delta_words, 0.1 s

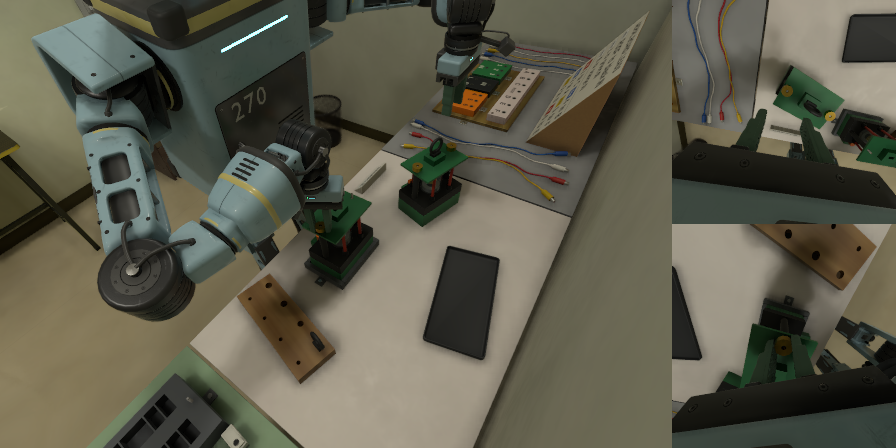R -87 555 486, 1 100 0, -99 0 11, 21. L 223 448 735, 1 100 0, -60 0 -80, 48. Base. Camera 731, -7 75 66, 100 10 0

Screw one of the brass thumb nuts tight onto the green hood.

R right 1 near 1 cw 15 close 11 L right 0 B500500500
